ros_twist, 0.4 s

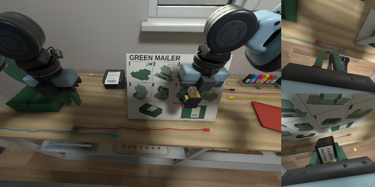R 454 -156 185, 0 0 -100, 0 -100 0, 42. L 426 246 176, 1 -1 -100, 3 -100 1, 26. Base. Camera 222 3 454, 67 3 -74, 4 -100 0

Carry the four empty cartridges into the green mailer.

right_twist: {linear: {x: 0.000, y: 0.000, z: 0.000}, angular: {x: 0.00, y: 0.00, z: 0.00}}
right_gripper: {position: 0.030}
left_twist: {linear: {x: 0.000, y: 0.000, z: 0.000}, angular: {x: 0.00, y: 0.00, z: 0.00}}
left_gripper: {position: 0.026}
cmd_vel: {linear: {x: 0.003, y: 0.040}, angular: {z: 0.000}}
